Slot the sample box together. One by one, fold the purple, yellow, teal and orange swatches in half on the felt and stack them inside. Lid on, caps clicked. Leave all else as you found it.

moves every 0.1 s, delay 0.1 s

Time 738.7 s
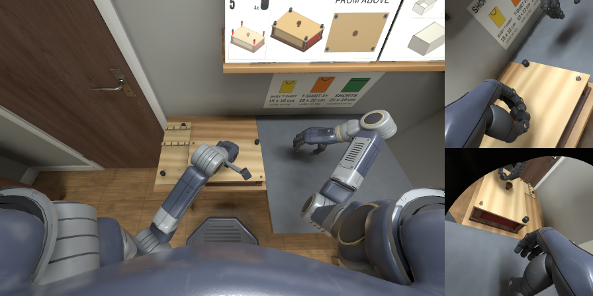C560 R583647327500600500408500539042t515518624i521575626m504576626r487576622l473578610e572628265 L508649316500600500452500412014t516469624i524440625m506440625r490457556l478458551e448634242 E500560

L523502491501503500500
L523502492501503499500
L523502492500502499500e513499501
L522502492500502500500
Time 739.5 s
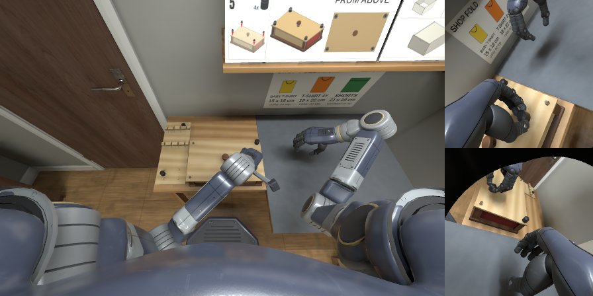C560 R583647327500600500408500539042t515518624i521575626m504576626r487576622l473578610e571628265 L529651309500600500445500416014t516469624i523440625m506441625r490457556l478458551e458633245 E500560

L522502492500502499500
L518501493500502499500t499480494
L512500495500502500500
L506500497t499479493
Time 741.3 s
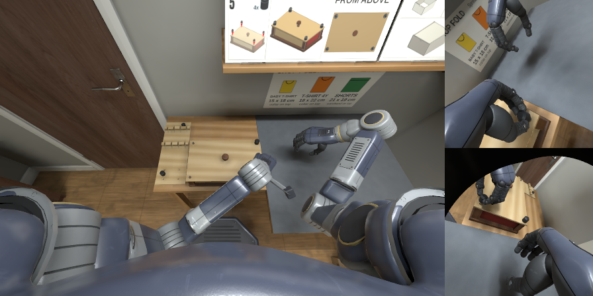C560 R583647327500600500408500539042t515518624i521575626m504576626r487576622l473578610e571628265 L540654306500600499442499419014t515469625i523440625m507441625r490457556l478458551e463632246 E500560

L499502500
L499502499m499513493
L499503499
L499503499
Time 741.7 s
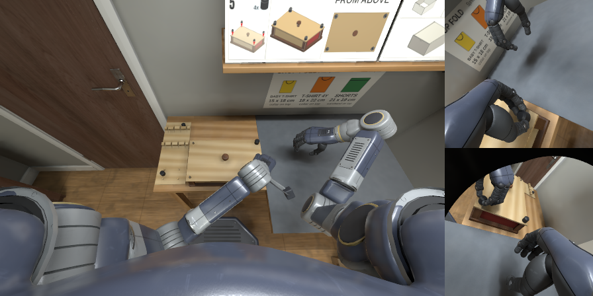C560 R583647327500600500408500539042t515518624i521575626m504576626r487576622l473578610e571628265 L540656306500600499442499419014t515469625i523440625m507441625r490457556l478458551e462632246 E500560

hold
L499501499
L499501499
L499501499
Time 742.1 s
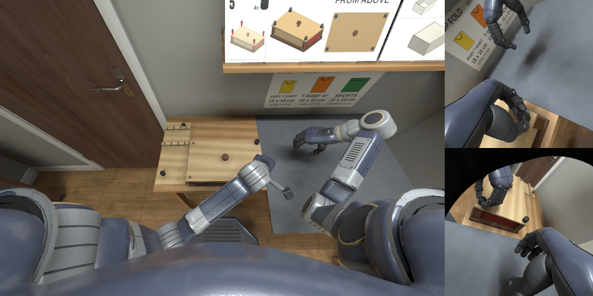C560 R583647327500600500408500539042t515518624i521575626m504576626r487576622l473578610e571628265 L540657306500600500442500419014t515469625i523440625m507441625r490457556l478458551e462632246 E500560

L499501499
L499502499
L499502499
L499502499
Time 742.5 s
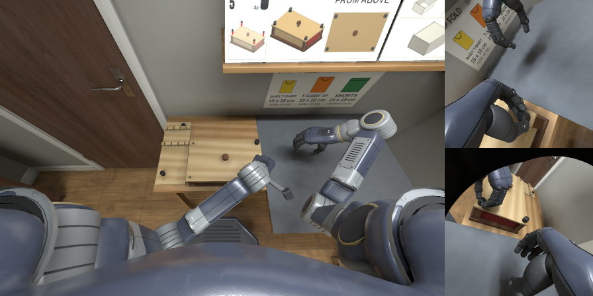C560 R583647327500600500408500539042t515518624i521575626m504576626r487576622l473578610e571628265 L539658306500600500442500419014t515469625i523440625m507441625r490457556l478458551e461632245 E500560

L499503499
L499504499
L499504499
L499504499
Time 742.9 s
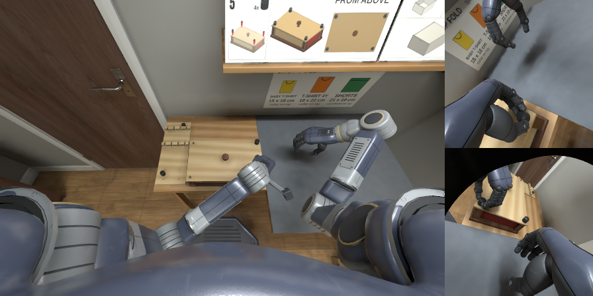C560 R583647328500600500408500539042t515518624i521575626m504576626r487576622l473578610e572628265 L540658306500600500442500419014t515469625i523441625m507441625r490457556l478458551e461632246 E500560

hold
hold
L499504499
L499505499
hold
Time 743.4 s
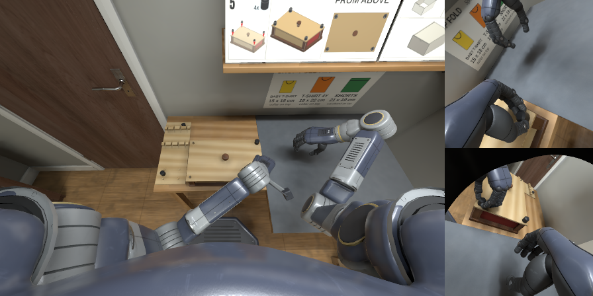C560 R583647328500600500408500539042t515518624i521575626m504576626r487576622l473578610e572628265 L540658306500600500442500419013t515470625i523441625m507441624r490457556l478458551e461632246 E500560

L498506499i500505499m499512495
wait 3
L499504499
L499503499
L499502499
L499500499
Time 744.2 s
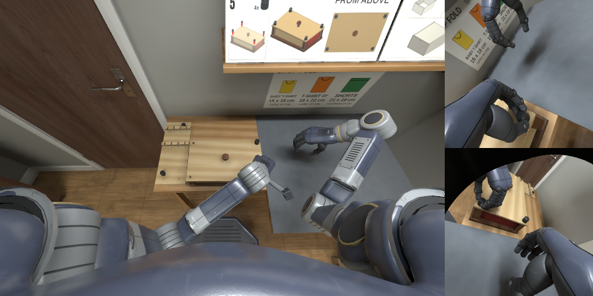C560 R583647328500600500408500539042t515518624i521575626m504576626r487576622l473578610e572628265 L540658306500600500442500419013t515470625i524441625m507441624r490457556l478458551e461632246 E500560

L499499499
L499498499
L499497499
L499496499
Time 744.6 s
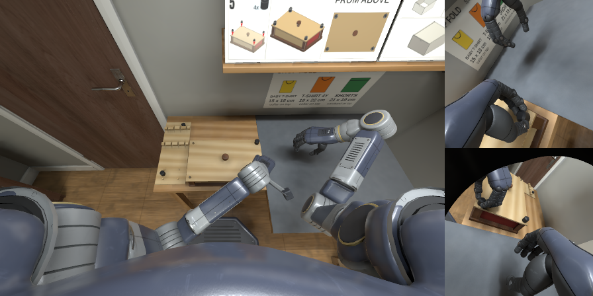C560 R583647328500600500408500539042t515518624i521575626m504576626r487576622l473578610e571628265 L540658306500600499442499419014t515469625i524441625m507441625r490457556l478458551e461632246 E500560

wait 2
Lt500484495i499504498m499510495
Lt500494499i500502500m500504499
Lt500501500i500499500m500499500
Lt500502500i500498500m500498500
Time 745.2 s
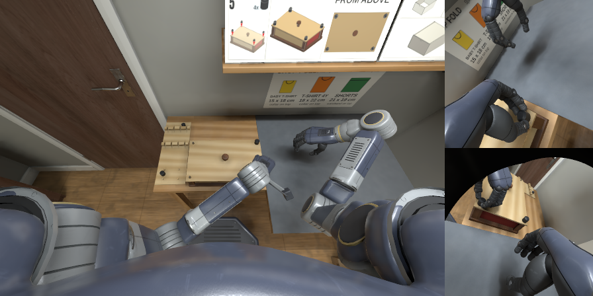C560 R583647327500600500408500539042t515518624i521575626m504576626r487576622l473578610e571628264 L539658306500600500442499419015t515470625i525440626m507440626r490457556l478458551e461632245 E500560

Lt500503500i500497500m500497500
Lt500503500i500495500m500496500
Lt500509500i500489500m500489500r500502504l500501502
Lt500506500i499491500m500491500r500501503l501502505
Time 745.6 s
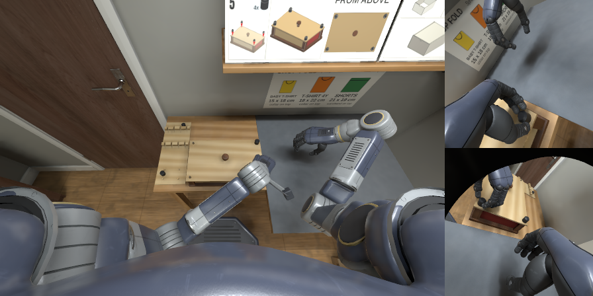C560 R583647327500600500408500539042t515518624i521575626m504576626r487576622l473578610e571628265 L540657306500600500442500419023t515474625i525436626m507436626r490457556l478458551e461632246 E500560

Lr500502507l500501504
Lr500500504
Lr500500504l500500502
Lr500500502
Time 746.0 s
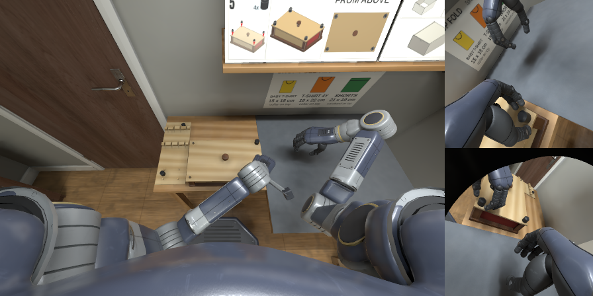C560 R583647327500600500408500539042t515518624i521575626m504576626r487576622l473578610e571628265 L540657306500600500442500419036t515479625i524428626m507428626r490459562l478460556e461632246 E500560

Lr500500502
Lr500500502l501500502
Lr500500502
hold
Lr500501501l500501501
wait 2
L499494499t500499500
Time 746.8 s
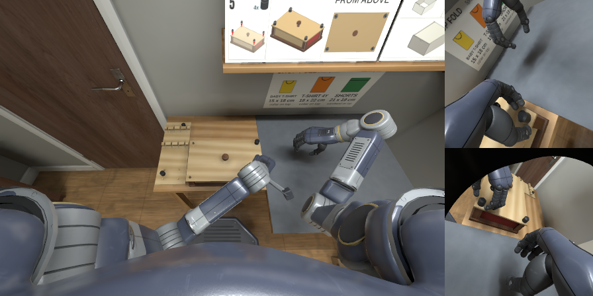C560 R583647327500600500408500539042t515518624i521575626m504576626r487576622l473578610e571628265 L540657306500600500442499419036t515479625i524428626m507428626r490460566l478461559e461632246 E500560

L498488499
L496484499
L492483499501500499500
L485486500
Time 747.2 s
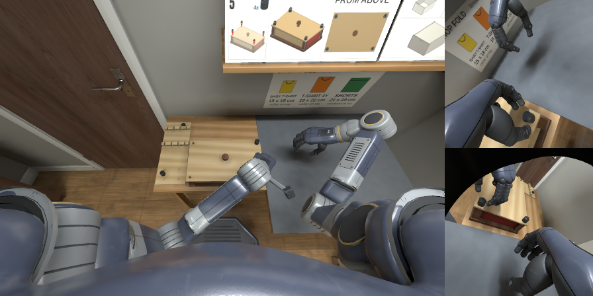C560 R583647327500600500408500539042t515518624i521575626m504576626r487576622l473578610e571628265 L539652306500600500442500419035t515478625i524428626m507428626r490460566l478461559e462632246 E500560

L478491501
L475494502
L474495501
L474496501
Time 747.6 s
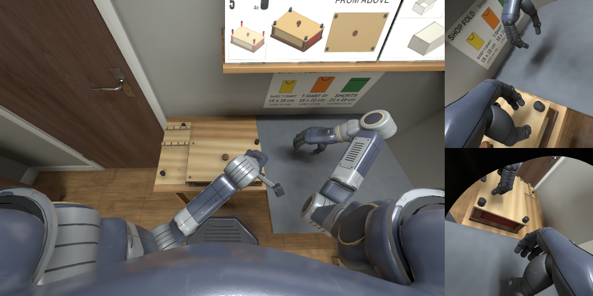C560 R583647327500600500408500539042t515518624i521575626m504576626r487576622l473578610e571628265 L530648306501600500442501419035t515478625i524428626m507428626r490460566l478461559e458633245 E500560

L474496501
L474496501500501501500
L474497501
L474499502500502500500
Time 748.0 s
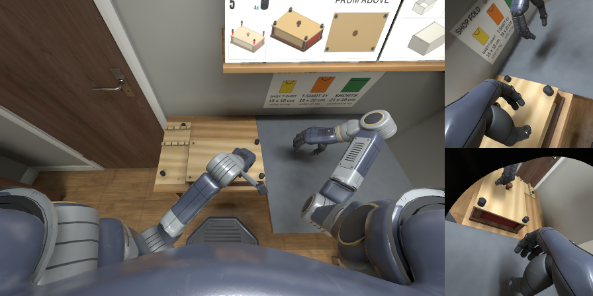C560 R583647327500600500408500539042t515518624i521575626m504576626r487576622l473578610e571628265 L518647307500600500441500419035t515478625i524428626m507428626r490460566l478461559e451634243 E500560

L473500502
L473500501500502500500
L474499501
L474499502500502500500
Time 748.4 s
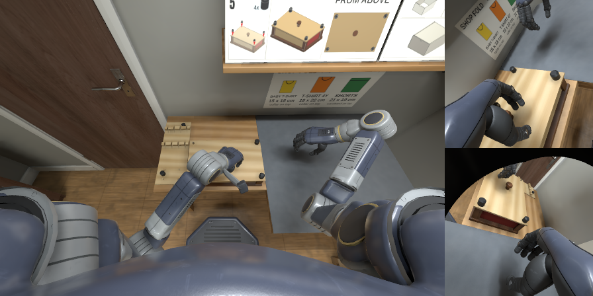C560 R583647327500600500408500539042t515518624i521575626m504576626r487576622l473578610e572628265 L507647308500600500439501421035t515478625i524428626m507428626r490460566l478461559e444634240 E500560

L474500502
L474500501500501500500
L474500501500502500500
L474500501500502500500e488497493
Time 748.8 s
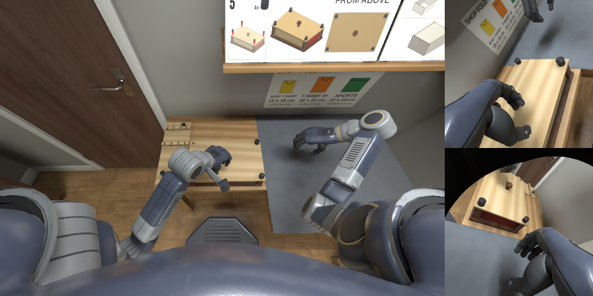C560 R583647327500600500408500539042t515518624i521575626m504576626r487576622l473578610e572628265 L496647309501600500437501422035t515478625i524428626m507428626r490460566l478461559e438633237 E500560

L474500501500502500500e488497493
L474500501500502500500e491497493
L474500502e494497492
L474500501500502500500e495498493
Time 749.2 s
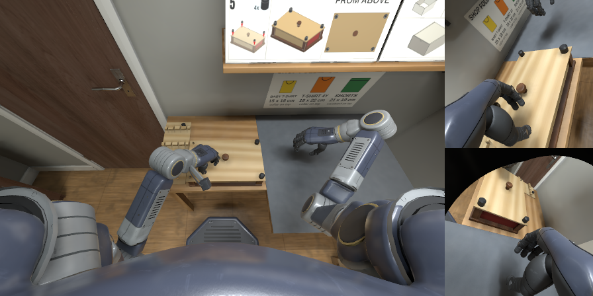C560 R583647327500600500408500539042t515518624i521575626m504576626r487576622l473578610e572628265 L485647310501600500435501424035t515478625i524428626m507428626r490460566l478461559e433632233 E500560

L474500501e497498493
L474500501500502500500e498498494
L474501502500502500500
L475503502500503501500
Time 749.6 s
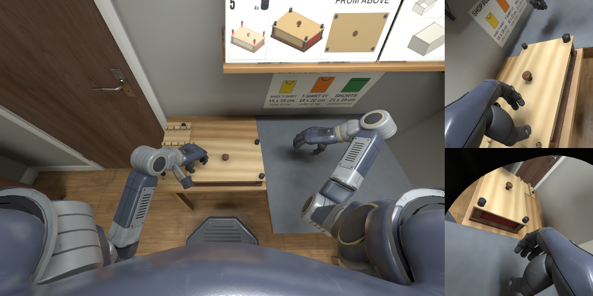C560 R583647327500600500408500539042t515518624i521575626m504576626r487576622l473578610e572628265 L474647311501600500432501426035t515478625i524428626m507428626r490460566l478461559e431631230 E500560

L475504501500504501500
L475505501500504500500
L475506501500505500500
L475507501500505500500
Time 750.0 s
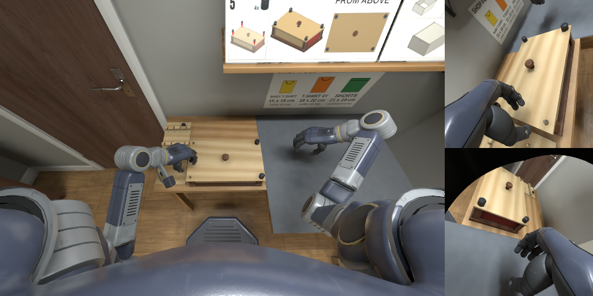C560 R583647327500600500408500539042t515518624i521575626m504576626r487576622l473578610e572628265 L463649312500600500428501430035t515478625i524428626m507428626r490460566l478461559e431631228 E500560

L475507502500505500500
L475507502500505500500
L476506502500505500500
L475506502500505501500
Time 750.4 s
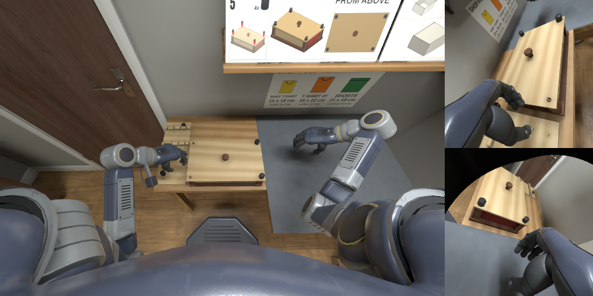C560 R583647327500600500408500539042t515518624i521575626m504576626r487576622l473578610e572628265 L452652314501600500423501436035t515478625i524428626m507428626r490460566l478461559e436632229 E500560

L475507502500505501500
L476508501500505500500
L477508500499505500500
L479509500499505500500
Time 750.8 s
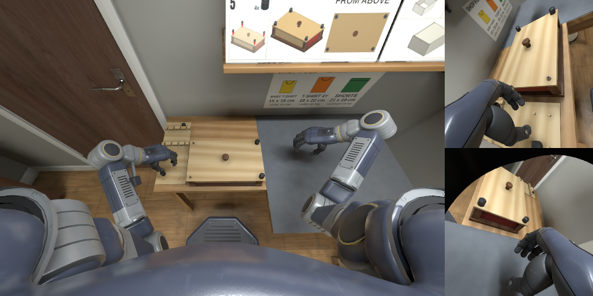C560 R583647327500600500408500539042t515518624i521575626m504576626r487576622l473578610e572628265 L441656315501600501418501442035t515478625i524428626m507428626r490460566l478461559e449634240 E500560

L481511501500505501500
L483515500500504501500
L486518500500503501500
L489521500500503501500
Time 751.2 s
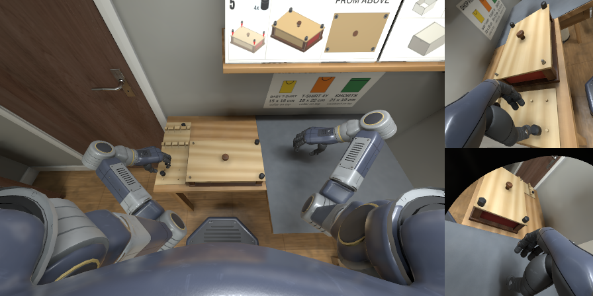C560 R583647327500600500408500539042t515518624i521575626m504576626r487576622l473578610e572628264 L434661315501600500415501448035t515478625i524428626m507428626r490460566l478461559e459632253 E500560

L491522500
L493518500500502500500
L495513499
L497507499
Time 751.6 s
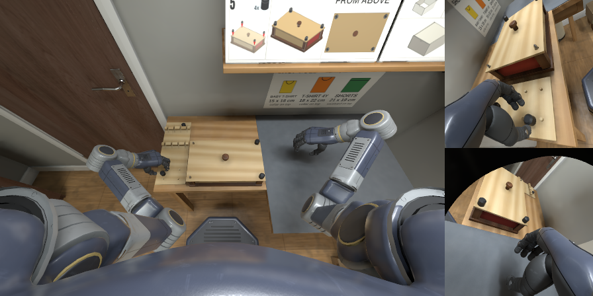C560 R583647327500600500408500539042t515518624i521575626m504576626r487576622l473578610e572628264 L430670316501600500413501451035t515478625i524428626m507428626r490460566l478461559e458632255 E500560

hold
hold
hold
L500501499
L500502500i500501500m499501500
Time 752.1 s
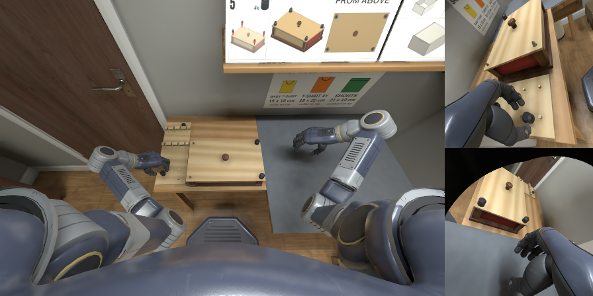C560 R583647327500600500408500539042t515518624i521575626m504576626r487576622l473578610e572628264 L430671316500600500413500451035t515478625i524428626m507428626r490460566l478461559e458632255 E500560

L500504499
L499505499t500499500
L499506499m500501500
L500506499i500501500
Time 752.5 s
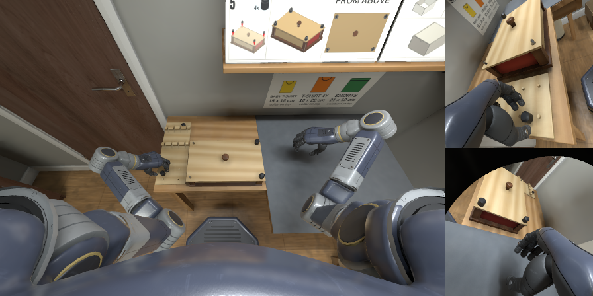C560 R583647327500600500408500539042t515518624i521575626m504576626r487576622l473578610e572628264 L430673315500600500413500451034t515478625i524429626m506429626r490460566l478461559e457632254 E500560

L501506499
L500505499t500499500m500501500
L500504499
L500503499
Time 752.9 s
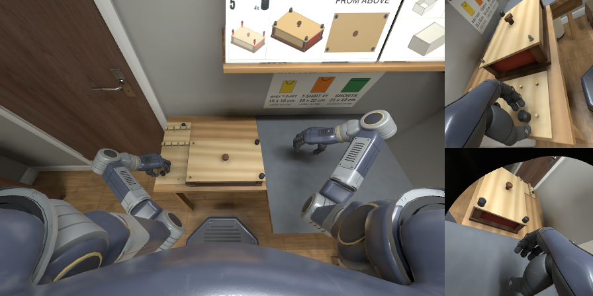C560 R583647327500600500408500539042t515518624i521575626m504576626r487576622l473578610e572628264 L430676316500600500413500451033t516477625i524430626m506430626r490460566l478461559e457633253 E500560

L500502499
hold
hold
hold
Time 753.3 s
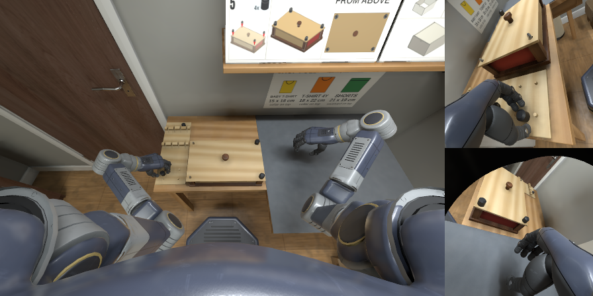C560 R583647327500600500408500539042t515518624i521575626m504576626r487576622l473578610e572628264 L430677316500600500413500451032t516477625i524430626m506430626r490460566l478461559e457633253 E500560

Lt499493500i500506500m500506500
hold
Lt500493499i500507499
Lt500493499i500507499m500506499
Lt500494500i500506500m500506500
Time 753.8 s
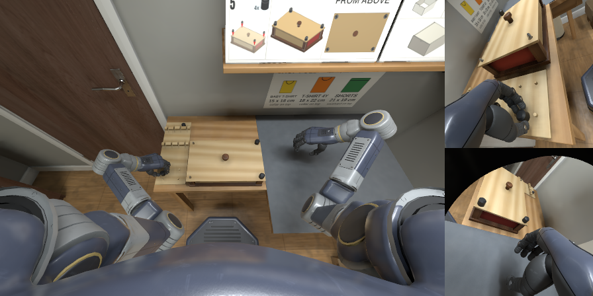C560 R583647327500600500408500539042t515518624i521575626m504576626r487576622l473578610e572628264 L430677315500600500413500451019t515470625i524436625m506436626r490460566l478461559e457633253 E500560

Lt500500499i500499500
Lt501493498i499502499m500502499r500500499
Lt502486495i499505498m500504497r500500497l501499497
Lt501487496i499505498m500503497
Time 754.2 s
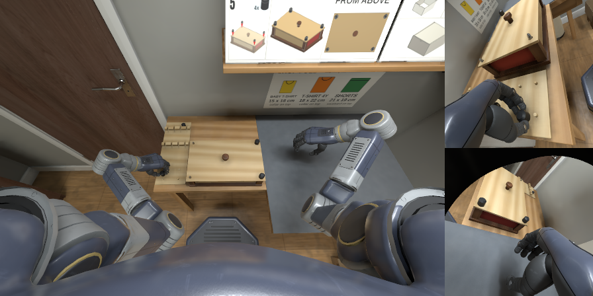C560 R583647327500600500408500539042t515518624i521575626m504576626r487576622l473578610e572628265 L430677316500600500413500451016t515469624i524438625m506438626r490460566l478461559e457633253 E500560

Lt501487496i499506498m500506497r500500497
Lr500500497l501499498
Ll501500498
Lr500500497l500500498
Lr500500497l500500498
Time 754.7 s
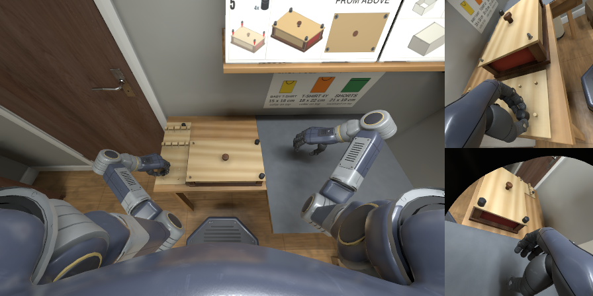C560 R583647327500600500408500539042t515518624i521575626m504576626r487576622l473578610e572628264 L430677316500600500413500451014t515467624i524438625m506438625r490460561l479460555e457633253 E500560

hold
L500497499r500499497l500499498
L500493499
L500489499
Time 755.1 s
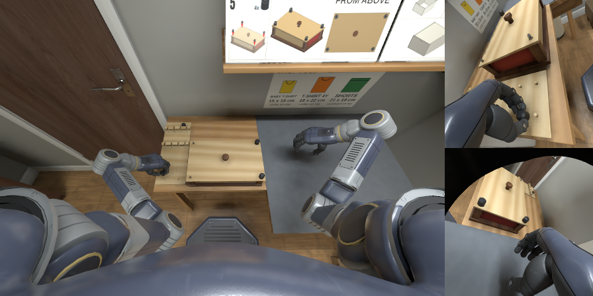C560 R583647327500600500408500539042t515518624i521575626m504576626r487576622l473578610e572628264 L430676315500600500413500451014t515467624i524438625m506438625r490459558l478459553e457633253 E500560

L500484499r500499499l500499499
L500481499e505498509
L502481499e505498508
L505482498r500499499l500500499e503499503
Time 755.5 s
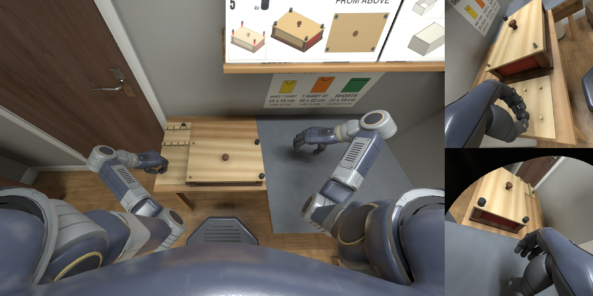C560 R583647327500600500408500539042t515518624i521575626m504576626r487576622l473578610e572628264 L430669315500600500413500451014t515467624i524438625m506438625r490458557l478458552e458632255 E500560

L506483497e502500500
L508483496e502500498
L509484496
L511485496
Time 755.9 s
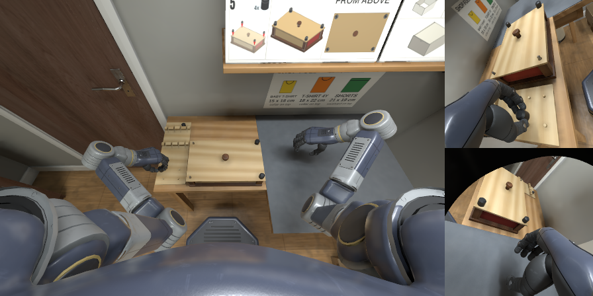C560 R583647327500600500408500539042t515518624i521575626m504576626r487576622l473578610e572628264 L433661315500600500413500451014t515467624i524438625m506438625r490458556l478458551e459632255 E500560

L512486495
L512488495500499500500
L513489495500496500500
L513491494500493500500
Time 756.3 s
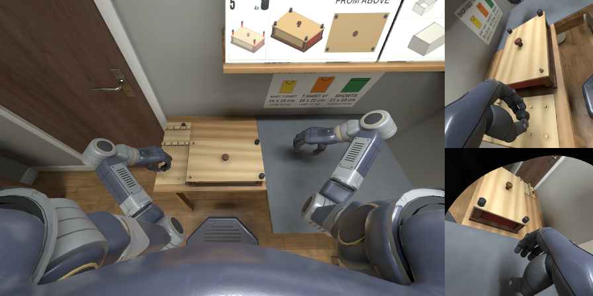C560 R583647327500600500408500539042t515518624i521575626m504576626r487576622l473578610e572628264 L438656313500600500413500450014t515467624i524438625m506438625r490458556l478458551e458633250 E500560

L514492495501492500500e451502453
L514493495501492500500t501487496i499507498m500507497r499499500e444496455
L516495494500493499500t501485496i499508498m499508497e458492466
L517496494500493499500t501483494i498509497m499509496
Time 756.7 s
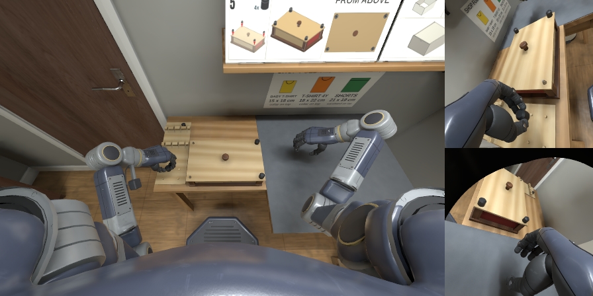C560 R583647327500600500408500539042t515518624i521575626m504576626r487576622l473578610e572628265 L445652311499600500420499440014t515467624i524438625m506438625r490457556l478458551e441633233 E500560

L517498494500494499500t501485495i498508498m499508497
L518499494501494499500t501488496i499506498m500506497
L518500493501495500500
L518500493500495500500m500506498
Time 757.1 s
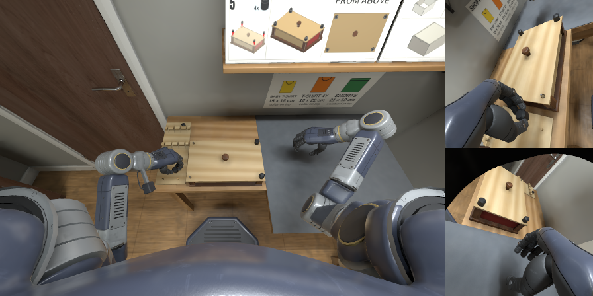C560 R583647327500600500408500539042t515518624i521575626m504576626r487576622l473578610e572628265 L453652309500600500426500433014t515467624i524438625m506438625r489457556l478458551e431629224 E500560

L518500494500495499500
L518501494501495499500
L518501493501495500500
L516501494500495500500
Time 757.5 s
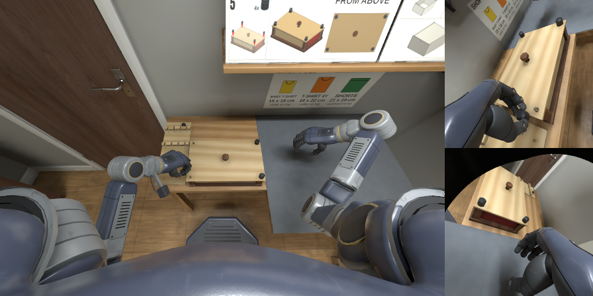C560 R583647327500600500408500539042t515518624i521575626m504576626r487576622l473578610e572628265 L461652306500600500431500428014t515467624i524438625m506438625r489457556l478458551e426627219 E500560

L512500495500496500500
L508500497
hold
hold
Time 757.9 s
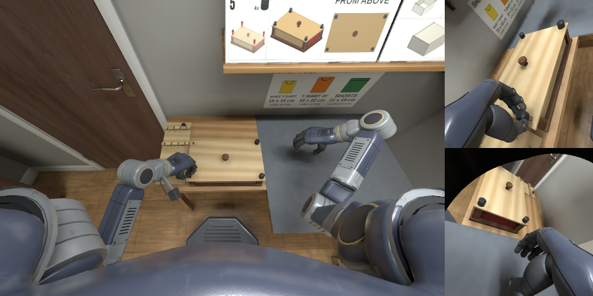C560 R583647328500600500408500539042t515518624i521575626m504576626r487576622l473578610e572628265 L466652305500600500434500425014t515467624i524438625m506438625r489457556l478458551e424625217 E500560

hold
L499501499
L499501499500500499500
L499502498
L499503498501500499500
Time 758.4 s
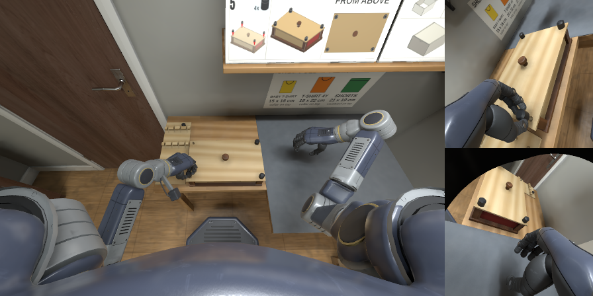C560 R583647328500600500408500539042t515518624i521575626m504576626r487576622l473578610e572628265 L466653305500600500434501425014t515467624i524438625m506438625r489457556l478458551e424625217 E500560

L499503499501500498500
L499503499
L500503499501500498500
L500502499
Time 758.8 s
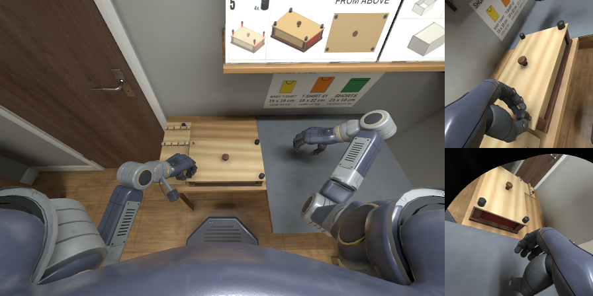C560 R583647328500600500408500539042t515518624i521575626m504576626r487576622l473578610e572628265 L465654305502600501434502425014t515467624i524438625m506438625r489457556l478458551e423624216 E500560

L499503498
L499503499
L499503499500500499500
L500504499
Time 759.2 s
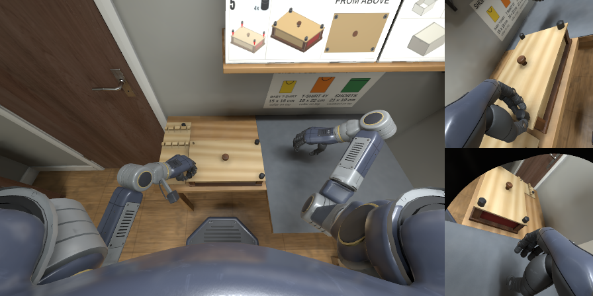C560 R583647328500600500408500539042t515518624i521575626m504576626r487576622l473578610e572628265 L465655305504600502434504425014t515467624i524438625m506438625r489457556l478458551e422623214 E500560

L500504499
L500504499
L499503499
L499502499
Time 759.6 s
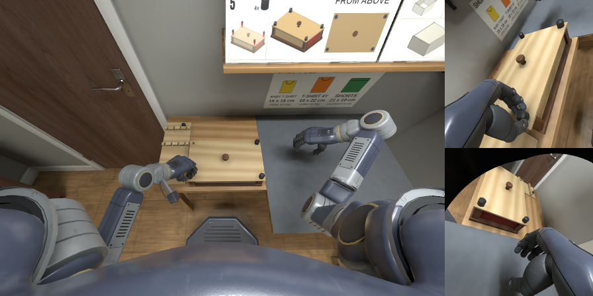C560 R583647328500600500408500539042t515518624i521575626m504576626r487576622l473578610e572628265 L466657305504600502434504425014t515467624i524438625m506438625r489457556l478458551e422623214 E500560

L500501499
L500502499
L499502499
L500503499
